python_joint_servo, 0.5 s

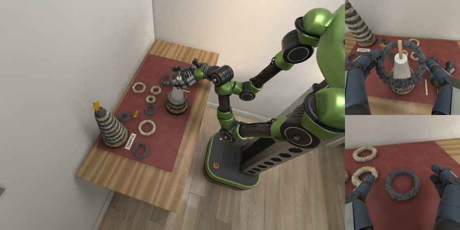R joints -2 7 108 33 -56 71, 698 -179 897, 88 -19 -44, -17 -98 10, 114, tips 0 -66 145, 12 65 146, -12 65 147. L joints -30 23 133 9 -95 105, 580 -4 1099, 83 9 -55, 6 -99 -9, 98, tips 0 58 145, 12 -52 148, -12 -62 146. Torso joints 520. Base. Camera 461 610 1771, 12 -49 -86, -96 -29 3
right.servo_j([-0.039, 0.118, 1.884, 0.576, -0.976, 1.231])
right.gripper.move(0.114)
right.move_thumb(0.000, -0.066, 0.145)
right.move_index(0.012, 0.065, 0.146)
right.move_middle(-0.012, 0.065, 0.147)
left.servo_j([-0.516, 0.399, 2.326, 0.162, -1.652, 1.828])
left.gripper.move(0.098)
left.move_thumb(0.000, 0.058, 0.145)
left.move_index(0.012, -0.052, 0.148)
left.move_middle(-0.012, -0.062, 0.146)
torso.move(0.520)
base.move(0.000, 0.000, 0.000)

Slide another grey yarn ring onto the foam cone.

right.servo_j([-0.039, 0.119, 1.883, 0.576, -0.976, 1.230])
right.move_thumb(0.000, -0.067, 0.146)
right.move_middle(-0.012, 0.066, 0.147)
left.servo_j([-0.501, 0.170, 2.220, 0.198, -1.379, 1.802])
left.gripper.move(0.083)
left.move_thumb(0.000, 0.051, 0.147)
left.move_index(0.012, -0.053, 0.148)
left.move_middle(-0.012, -0.049, 0.148)
